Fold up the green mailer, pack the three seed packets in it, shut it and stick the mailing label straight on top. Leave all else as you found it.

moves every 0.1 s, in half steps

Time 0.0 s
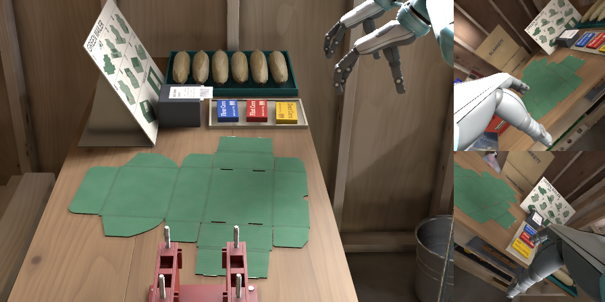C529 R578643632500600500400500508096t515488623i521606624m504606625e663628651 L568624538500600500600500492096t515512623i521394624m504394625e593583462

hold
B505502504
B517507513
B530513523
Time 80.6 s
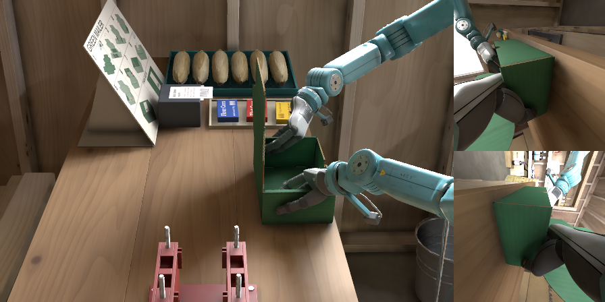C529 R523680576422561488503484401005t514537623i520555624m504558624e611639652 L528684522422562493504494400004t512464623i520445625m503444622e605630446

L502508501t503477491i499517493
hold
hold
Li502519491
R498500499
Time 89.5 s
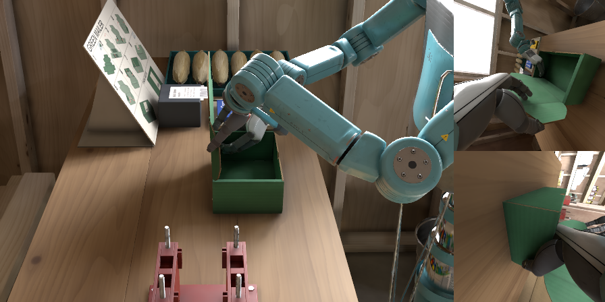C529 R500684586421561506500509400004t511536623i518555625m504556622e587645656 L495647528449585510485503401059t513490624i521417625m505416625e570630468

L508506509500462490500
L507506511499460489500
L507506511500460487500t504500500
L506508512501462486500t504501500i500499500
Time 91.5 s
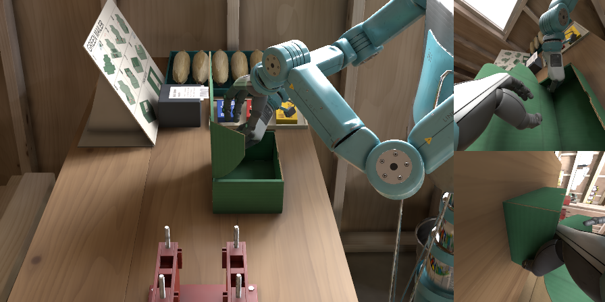C529 R500684586421561506500509400004t511536623i518555625m504556622e587645656 L507652553476597501543512411041t516477623i521425625m504417625e570639483

L526510492521468486500
L525510491521468486500t500502500i500500501m500503500
L523512487519470485500i500501500
L521514486519470485500t500498500i500503500m500503500
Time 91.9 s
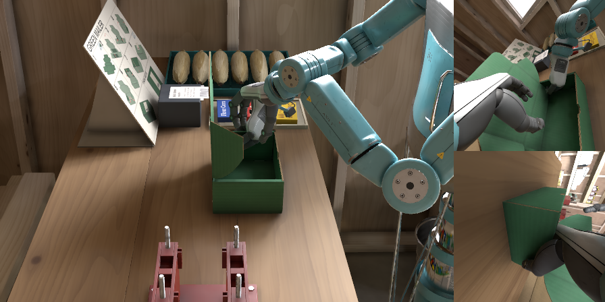C529 R500684586421561506500509400004t511536623i518555625m504556622e587645656 L513654551486598513566519428052t515487624i521420626m504420625e578646483

L519514485520468487500t500496500i500502499m500501500
L519514485520470487500t500492500i500504500m500502500
L518516483520470487500t500499500i500501500m500501500
L518518483519470485500t500496500i500504500m500503500
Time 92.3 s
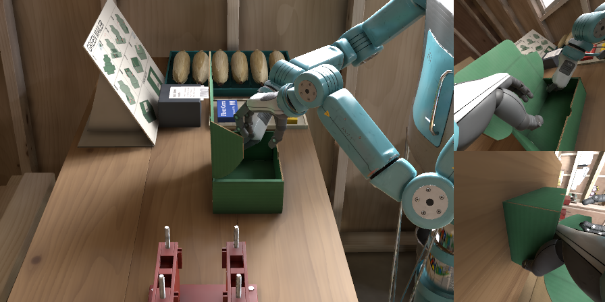C529 R500684586421561506500509400004t511536623i518555625m504556622e587645656 L518657548491596525583522448045t515482624i521423626m504421625e587653482

L519518485519470485500t500501500i500502500m500502500
L519520485521470486500t500498500i500502500m500501500
L519520485520468487500t500492499i500505499m500502500
L519522485518468486500t500497500i500503500m500505500
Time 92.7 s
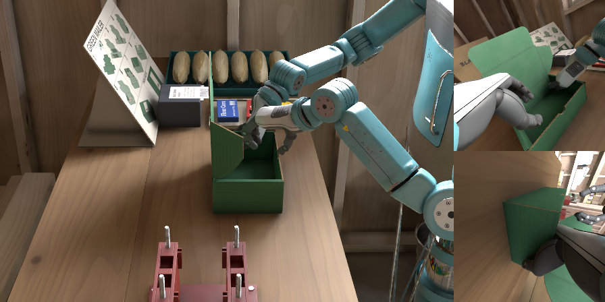C529 R500684586421561506500509400004t511536623i518555625m504556622e587645656 L522661545493592538594518472037t515477624i521428625m504424625e597658483

L518524486519470485500t500497500i500503500m500502500
L518524486521470486500t500501500i500501500m500501500
L518524486520470487500e551516506
L517524485517472488500t500495499i500503499m500502499e542510495
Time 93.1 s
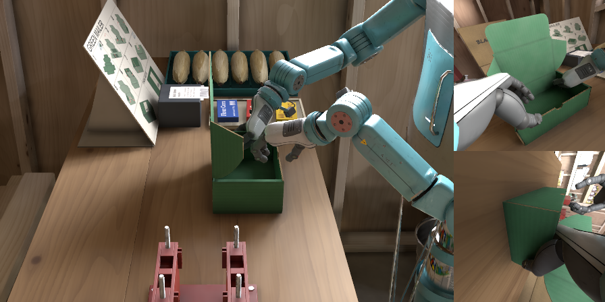C529 R500684586421561506500509400004t511536623i518555625m504556622e587645656 L527666543493586550599511496034t515477624i521429625m504426625e608663485

L511520489513478490500t500499500i500501500m500504500e530506493
L508514493508486493500t500497500i500502500m500501500
L502508497504494498500t500492499i500505500m500502500
Lt500501500i500499500m500500501
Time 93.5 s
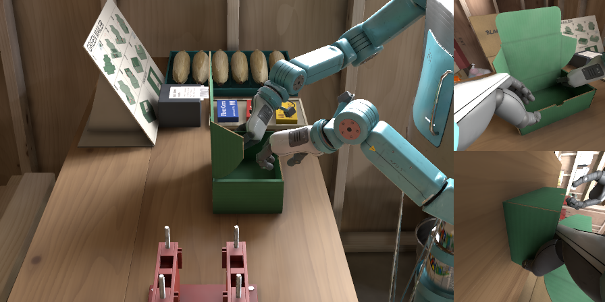C529 R500684586421561506500509400004t511536623i518555625m504556622e587645656 L528668542491584554600507505025t515471623i521433625m504429625e613664485

Lt500504501m500501501
Lm500501500
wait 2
L500500500
L500498500
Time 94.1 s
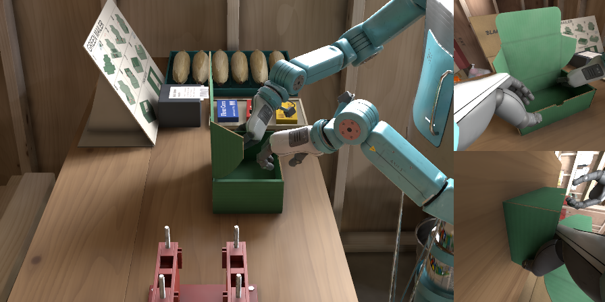C529 R500684586421561506500509400004t511536623i518555625m504556622e587645656 L528668542491584554600507505031t515476625i521430625m504430625e613664485

hold
hold
hold
L500520500500498500500t500499500
Rt502520492m500498500 L500536500t500494499i500502500m500501500
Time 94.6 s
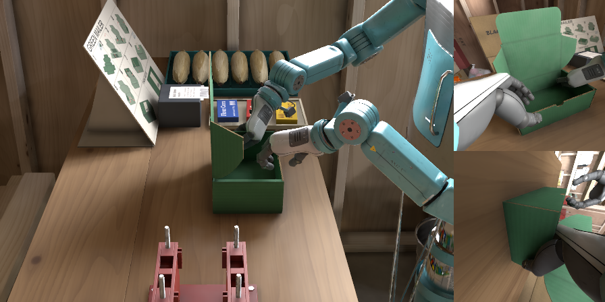C529 R500684586421561506500509400004t511536623i518555625m504556622e587645656 L528669542491584554600507505031t515476625i521430625m504430625e614664485

L500536500t500497500i500501500m500502500
Rt502518493i502486494m500499500 L499526502t500495500i500503500m500505500
Rt502516494i502488495 L499516502i500503500
Rt501514495i501489495m501500500 L500510500t500496500i500506500m500505500
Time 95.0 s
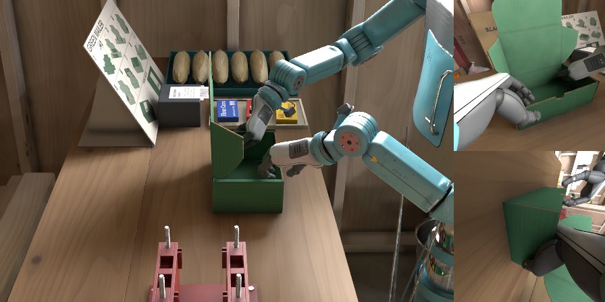C529 R499684586421561506500509400005t510536623i520555625m504556623e587645656 L528675542491584554600507506024t515471624i521432625m504434625e617664485

R500512503t501513496i500490496 L498506499t500496500i500504500m500505500
Rt501512496i500491496m500501500 L498504499t500496500i500505500m500505500
R500510503t501511497i500492497 L497504500t500496500m500505500
Rt501508498i500494498 L499504502t500496500i500504500m500505500
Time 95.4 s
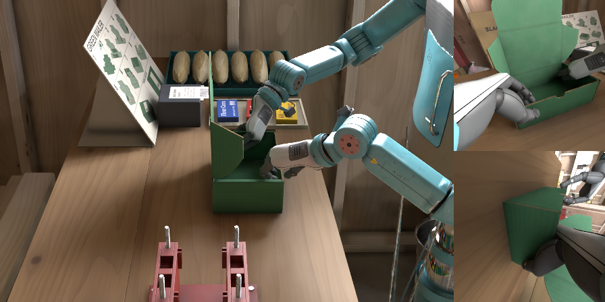C529 R499684586421561506500509400006t510536623i521556625m505557623e587645656 L528676542491584554600507506013t516467624i521438625m504440625e617664485

Rt500503499i500498499 L500506500t499496500i500504500m500505500
R500508503t500499500i500501500 L500506500t499496500i500504500m500505500
R500506503t500498500i500501500m501501500 L500506500t500496500i500504500m500505500
R500502503t501500500 L500508500t500495500i500504500m500502500
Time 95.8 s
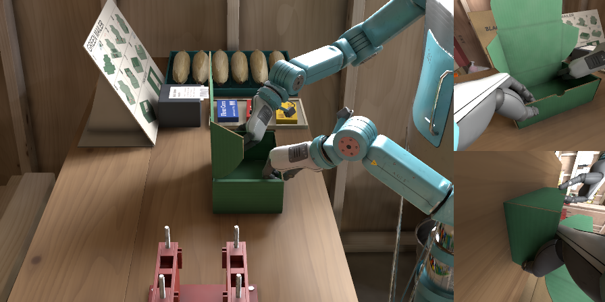C529 R500684586421561506500510400008t510534623i521557625m504557623e587645656 L528677542491584554600507506003t515462624i521443625m504445626e618664485

R502496501t501500500m500501500 L500508500t500500499i500504501m500500499
R500490500t500498500i500502500m500503500 Lt500501499i500504500
R500470500t502493500i500509500m500507501 Lt500494498i500503499m500503499
R504452501500502500500t503496501i500507500m500504502 L500502500t501483495i499508496m500506498
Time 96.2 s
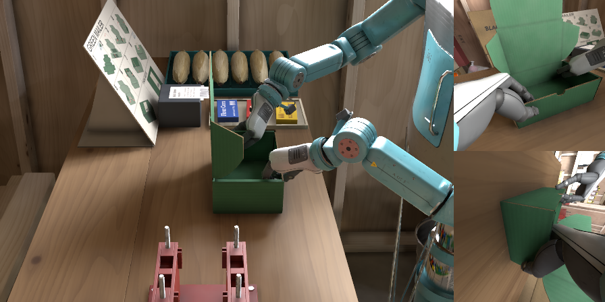C529 R500681586421562506500510401015t511531623i521561625m505561623e587644657 L528678542491584554600507506000t515462624i521446626m504446625e618664484

R513442503495508496500t503494501i500508500m499507501 Lt502475491i499513494m500508497
R520442503491518493500t502497501i500503501m499504501 Lt503473488i499515492m501509495
R525454504487526490500t502496500i500504500m499505500 Lm501510495
R528466504484530488500i500501500
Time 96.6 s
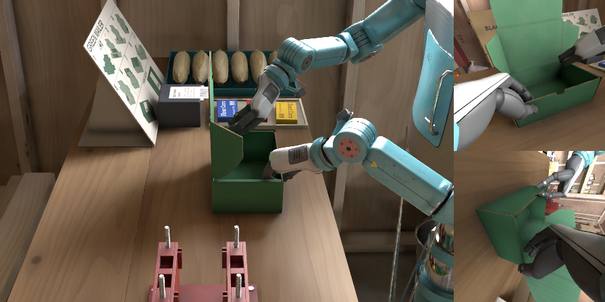C529 R504670587425566512489505401027t514526624i521568626m504568625e588645658 L528678542491584554600507506000t516458624i521446625m505446625e618664484

R525480507483532487500t501496500i500503500m500504500
R522492514484532488500 Lt502475489
R519500525484532488500t500496500i500504500m500504500
R520500533484532488500t500498500
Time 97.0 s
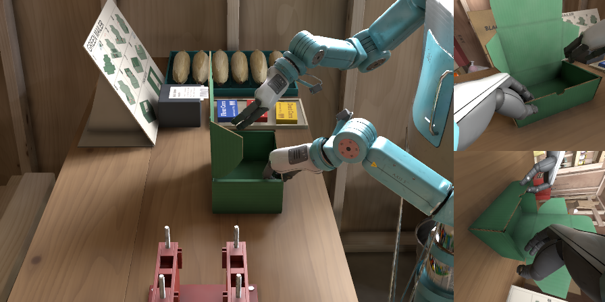C529 R509667590436574519466495406035t515522624i521572625m504572625e593649655 L528678542491584554600507505000t515458624i522446625m504446625e618664484

R518500542484532488500t500497500i500503500m500503500
R516498548484532488500i500503500
R514500554484532488500t500497500i500503500m500503500
R513500558484532488500
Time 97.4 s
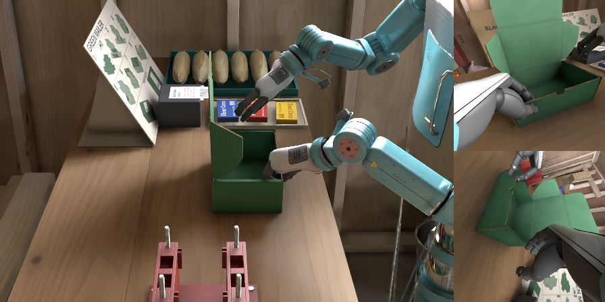C529 R513668601448582523444488418041t515519624i521575625m504575625e600651657 L528678542491584554600507505000t515458624i522446625m504446625e618664484

R514500561484532488500t500496500i500503500m500503500
R513500565484532485500
R511500564484532485500t501496500i500503500m500503500
R508500565485532486500
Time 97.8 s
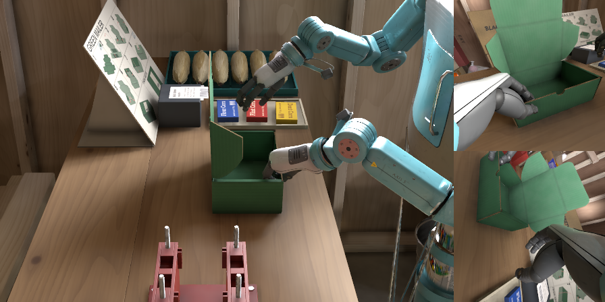C529 R517668614462590523425485435048t515515624i521578625m504578625e606651661 L528678542491584554600507505000t515458624i522446625m504446625e618664484

R507500563484530488500t500497500i500503500m500503500
R508500562483530487500t500498500e518500506
R508502559484532485500t500497500i500503500m500503500
R504506556484532485500
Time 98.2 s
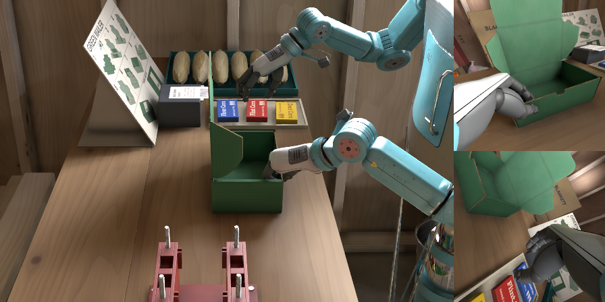C529 R519668627476595518411487456054t515512624i521581625m504582625e610651663 L528678542491584554600507505000t515458624i522446625m504446625e618664484

R503510555484532488500t500496500i500504500m500504500
R503514555484532488500t500498500i500502500m500502500
R504516554485532486500t500497500i500503500m500503500
R502518552485532486500
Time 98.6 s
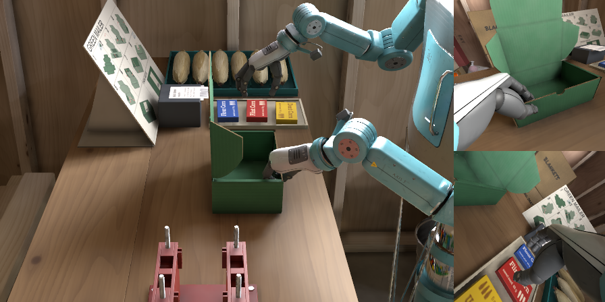C529 R520671638490599511403492479061t515509624i521585625m504585625e611651663 L528678542491584554600507505000t515458624i522446625m504446625e618664484

R501518551484530488500t500497500i500503500m500503500
R502518547486528489500
R500514536489522491500t500497500i500502500m500502500
R500508523494514495500t500498500
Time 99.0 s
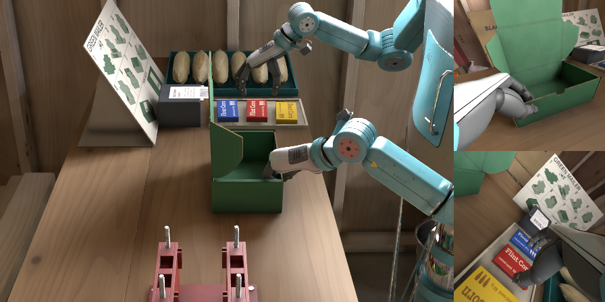C529 R521675648499600501400499500067t515506624i521588625m504588625e612651663 L528678542491584554600507505000t515458624i522446625m504446625e618664484

R499504512498508496500
hold
R500500500
hold
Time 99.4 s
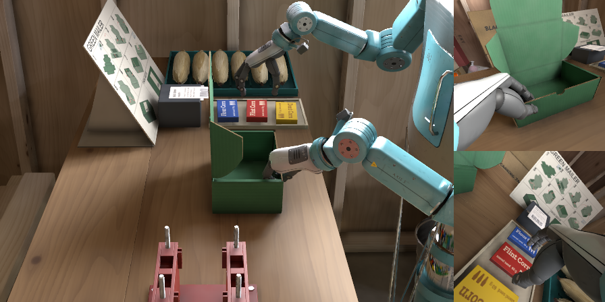C529 R521675649501600500400501503068t515505624i521588625m504588625e611651663 L528678542491584554600507505000t515458624i522446625m504446625e618664485

hold
hold
R500498500
R502498501
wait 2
